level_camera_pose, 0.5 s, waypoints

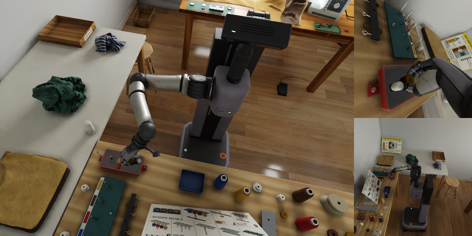R -155 895 350, 0 100 0, -88 0 -47, 20, tips 12 22 104, 20 55 105, 5 55 106, -8 34 56. Base. Camera 1728, 5 83 55, 100 -6 0
R461724338500600500412500453020t500500500i500500500m500500500r500500500 B500500500

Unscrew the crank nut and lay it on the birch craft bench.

R461724338500600500506500400002t502523492i499491497m500488495r500500496
